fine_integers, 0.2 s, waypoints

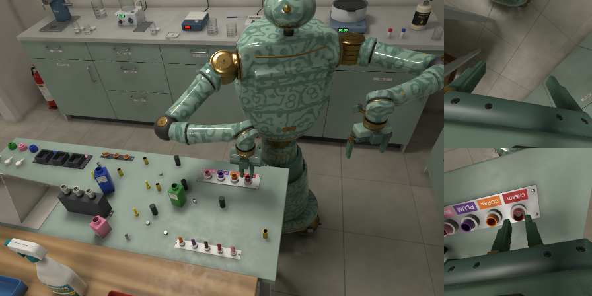R 353 -218 56, 0 -1 -100, 35 94 -1, 25. L 399 199 132, 0 0 -100, 0 100 0, 110. Base. Camera 1125 -323 952, -72 2 -69, 12 99 -9
35255,-21800,5589,-5654,-30895,117,2469,39905,19852,13231,-2,-31403,-2,11000,0,0,0

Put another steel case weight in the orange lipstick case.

36732,-24800,7372,-5739,-30910,92,2469,39917,19788,13261,-1,-31410,-3,11000,26,32,0
